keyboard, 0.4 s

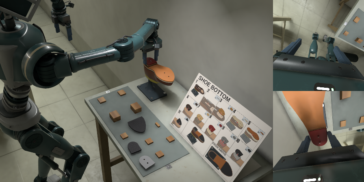R 72 880 1344, 0 100 1, -86 1 -51, 60. L -391 761 1417, 0 100 0, 68 0 -73, 110. Base. Camera 1077, 0 63 78, 100 0 0

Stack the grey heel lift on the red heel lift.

R> r4 z8
